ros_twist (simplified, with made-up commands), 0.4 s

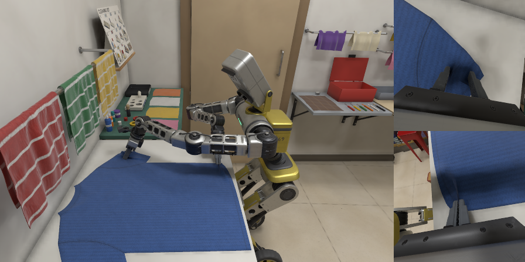R 223 96 797, 1 62 -78, 100 -2 0, 2. L 683 17 797, 48 -1 -88, -2 -100 0, 43. Base. Camera 398 1110 1526, -6 -88 -48, -100 5 2

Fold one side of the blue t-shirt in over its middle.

right_twist: {linear: {x: 0.000, y: 0.000, z: 0.000}, angular: {x: 0.00, y: 0.00, z: 0.00}}
right_gripper: {position: 0.000}
left_twist: {linear: {x: 0.002, y: 0.014, z: -0.003}, angular: {x: 0.00, y: 0.00, z: 0.00}}
left_gripper: {position: 0.032}
cmd_vel: {linear: {x: 0.000, y: 0.000}, angular: {z: 0.000}}
